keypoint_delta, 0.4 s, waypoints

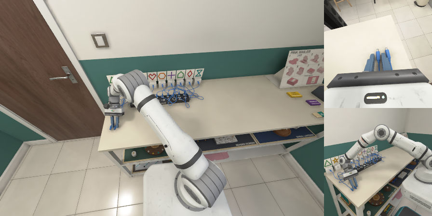R -310 671 415, -3 76 -64, -100 0 5, 19. Base. Camera 687, 0 76 65, 100 0 0

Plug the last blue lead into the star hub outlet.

R500503500481500501519500499 B500500500
